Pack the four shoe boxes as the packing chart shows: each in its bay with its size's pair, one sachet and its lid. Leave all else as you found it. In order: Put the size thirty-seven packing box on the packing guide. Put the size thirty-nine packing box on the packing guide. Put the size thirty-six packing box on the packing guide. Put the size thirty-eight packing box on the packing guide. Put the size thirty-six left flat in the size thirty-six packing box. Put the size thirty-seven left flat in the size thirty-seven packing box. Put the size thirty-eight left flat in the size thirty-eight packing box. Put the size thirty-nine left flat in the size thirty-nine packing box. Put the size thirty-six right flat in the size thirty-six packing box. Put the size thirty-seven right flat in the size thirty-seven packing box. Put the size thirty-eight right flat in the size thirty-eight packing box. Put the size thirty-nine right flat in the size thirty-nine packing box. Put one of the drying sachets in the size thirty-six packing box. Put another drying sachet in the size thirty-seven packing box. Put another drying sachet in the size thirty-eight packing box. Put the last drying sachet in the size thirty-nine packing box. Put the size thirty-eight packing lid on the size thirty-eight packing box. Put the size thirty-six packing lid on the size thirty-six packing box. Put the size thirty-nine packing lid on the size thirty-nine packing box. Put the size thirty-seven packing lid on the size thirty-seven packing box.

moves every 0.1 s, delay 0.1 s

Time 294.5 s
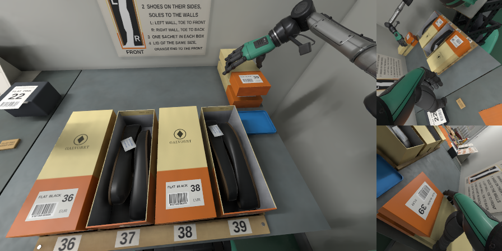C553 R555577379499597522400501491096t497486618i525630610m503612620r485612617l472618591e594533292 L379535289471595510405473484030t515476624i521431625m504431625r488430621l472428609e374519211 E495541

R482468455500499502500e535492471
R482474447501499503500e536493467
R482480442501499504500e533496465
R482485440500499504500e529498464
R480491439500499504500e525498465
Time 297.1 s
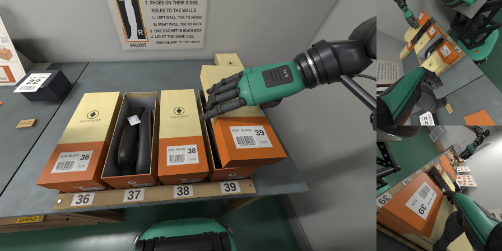C553 R530560306487596527401490488096t497486618i525630610m503612620r485612617l472618591e626528252 L379534289471595511405473484030t515476624i521431625m504431625r488430621l472428609e374519212 E495541

hold
hold
hold
hold
hold
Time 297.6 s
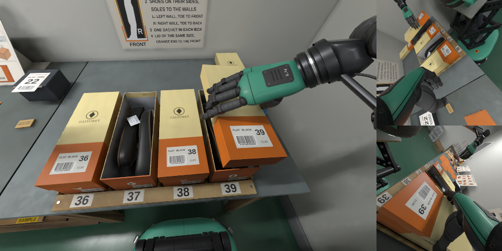C553 R530560306487596526401490488096t497486618i525630610m503612620r485612617l472618591e626528251 L379534289471595511405473484030t515476624i521431625m504431625r488430621l472428609e374519211 E495541

hold
hold
R500508498501501501500
R499517498502501501500
R499519498502501501500
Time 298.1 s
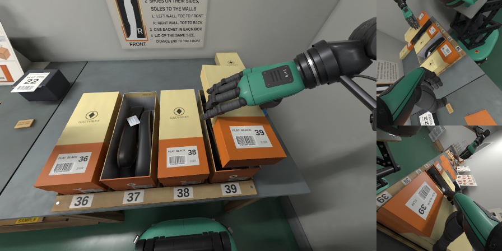C553 R530562306487596527401490489096t497486618i525630610m503612620r485612617l472618591e626528250 L379534289471595510405473484030t515476624i521431625m504431625r488430621l472428609e374519211 E495541

R499517499502500501500
R499513500
R498509500
R497505501500500499500
R496502502500500498500
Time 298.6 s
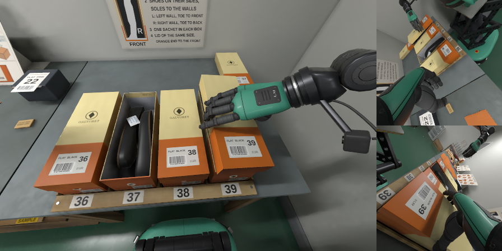C553 R529570306486595529401489489096t497486618i525630610m503612620r485612617l472618591e627529248 L379534289471595510405473484030t515476624i521431625m504431625r488430621l472428609e374519211 E495541

R496503502501501495500
R496504501501501493500
R498504500500500494500
R499504501498500496500
R500504502497500498500
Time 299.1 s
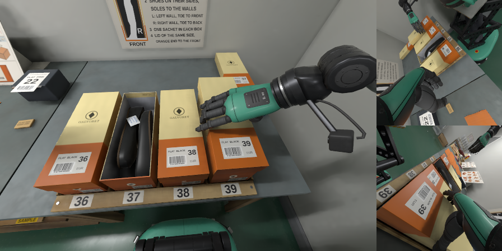C553 R527572307494595529401497490096t497486618i525630610m503612620r485611618l472618591e625530254 L379534289471595510405473484030t515476624i521431625m504431625r488430621l472428609e374519211 E495541

R500505502497500499500
R501505500498500499500
R501504499499500500500
R500502499
hold
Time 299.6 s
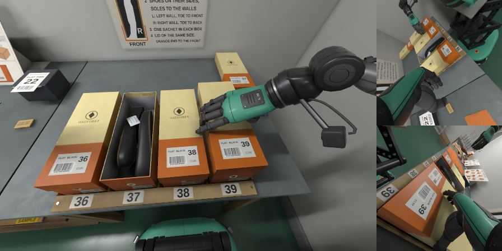C553 R528575307497597525401499490096t497486618i525630610m503612620r485611618l472618591e624531256 L379534289471595510405473484030t515476624i521431625m504431625r488430621l472428609e374519211 E495541

R500500500
hold
Rt499512503i500502499m500493501r500493502
Rt500504501i500501499m500498500r500498501
Rt500499500m500501500r500501500
Rt498499499m500501499r500501499l500501499
Rt499498499i500502498m500502498r500502498l499502498
Rt499498499i500503498m500502498r500502498l499503497
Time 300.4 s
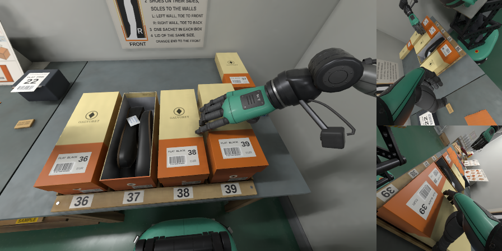C553 R528575307496597525401499490096t498483617i525631609m503613619r485613617l471618591e624531256 L379534289471595510405473484030t515476624i521431625m504431625r488430621l472428609e374519211 E495541

Rt498499499i500502498r500502498
Rt501498499i499500500m500502499r500503498l501500500
Rt508495499i498494504m501504499r501505498l501499502
Rt512493499i497491506m501505499r502505498l501498503
Rt514493498i498491505m501504499r502504498
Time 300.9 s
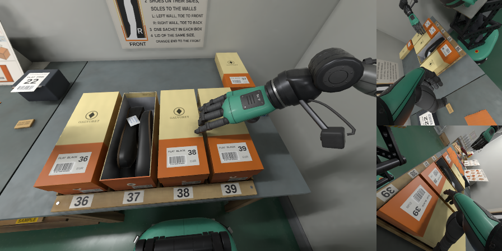C553 R528575307497597525401499490096t498480616i524632608m503616617r485617614l471620589e624531256 L379534289471595510405473484030t515476624i521431625m504431625r488430621l472428609e374519211 E495541

Rt511495498i498494503
R500496500i499496502r501502499
R500491500t504499499m500501499
R502483504m500501500
R505477511
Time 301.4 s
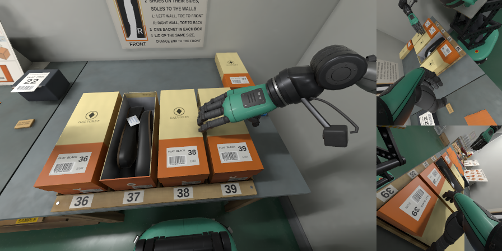C553 R528573307496597525400499490096t513473614i521621614m504621616r488622612l471618591e624531256 L379534289471595510405473484030t515476624i521431625m504431625r488430621l472428609e374519211 E495541

R510478524499500500500
R515482538
R520489550t503499500
R524494557500501499500e489499522
R525497559499501499500
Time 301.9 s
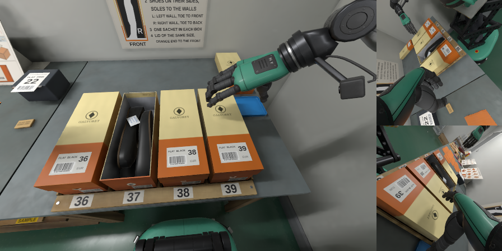C553 R534564323496597524401499490096t513473614i521621615m504621616r488622612l471618591e621531263 L379534289471595510405473484030t515476624i521431625m504431625r488430621l472428609e374519211 E495541

R524497558
R524503557
R524510557500501499500
R523518556e475503529
R522523555e471503529
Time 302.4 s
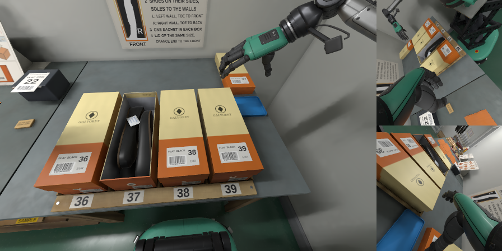C553 R547565355497597522400499491096t515473614i521621615m504621616r488622612l471618591e611532278 L379534289471595510405473484030t515476624i521431625m504431625r488430621l472428609e374519211 E495541

R520525549501501499500e468504529
R517525541
R512520527
R507515514
R503507506
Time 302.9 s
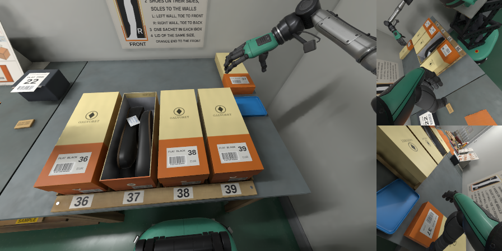C553 R556577378497598522400499492096t515473614i521621615m504621616r488622612l471618591e595534292 L379535289471595510405473484030t515476624i521431625m504431625r488430621l472428609e374519211 E495541

R501502502
hold
hold
B502500500
B509500500
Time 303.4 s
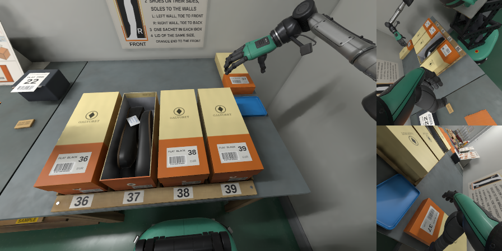C553 R557579380498597523400500492096t515473614i521621615m504621616r488622612l471618591e593535293 L379534289471595510405473484030t515476624i521431625m504431625r488430621l472428609e374519211 E495541

B517500500
B524500500
B529500500
B531500500
B529500500
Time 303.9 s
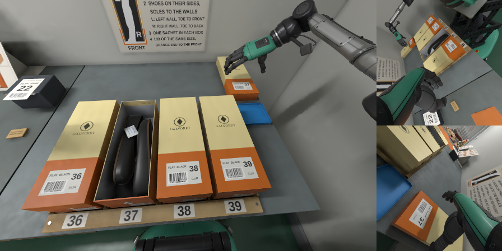C553 R557579380498597523400500492096t515473614i521621615m504621616r488622612l471618591e593535291 L379535289471595510405473484030t515476624i521431625m504431625r488430621l472428609e374519209 E495541

B524500500
B517500500
hold
hold
hold
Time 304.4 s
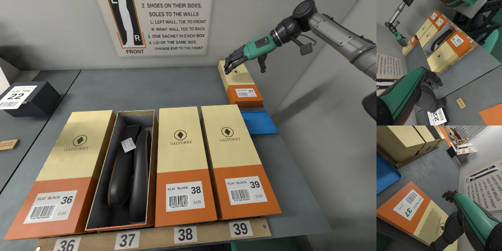C554 R557579379498597522400500492096t515473614i521621615m504621616r488622612l471618591e593535292 L379535289471595510405473484030t515476624i521431625m504431625r488430621l472428609e374518210 E495541

hold
hold
hold
hold
hold
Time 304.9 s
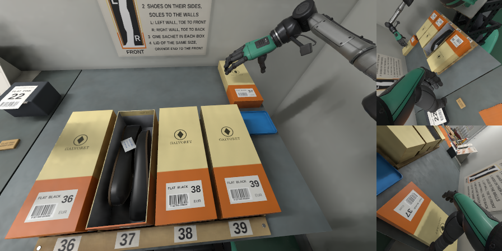C553 R557579380498597523400500492096t515473614i521621615m504621616r488622612l471618591e593535292 L379535289471595510405473484030t515476624i521431625m504431625r488430621l472428609e374519210 E495541

hold
hold
R500505501
R500512501
R501519501
